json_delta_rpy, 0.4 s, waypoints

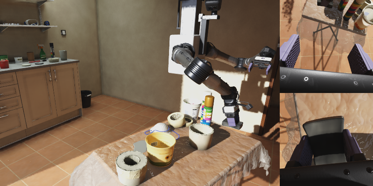R 418 -272 808, 30 -4 -95, -11 -99 0, 57. L 467 80 1063, -14 -78 -60, -99 17 2, 94. Base. Camera 554 -1397 1308, -56 77 -31, 81 58 0

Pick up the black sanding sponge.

{"right": {"position": {"x": -7.9, "y": -66.6, "z": 64.2}, "rotation": {"roll": -0.3, "pitch": -2.4, "yaw": -9.3}, "grip": 0.60}, "left": {"position": {"x": 0.0, "y": -0.2, "z": 0.2}}}
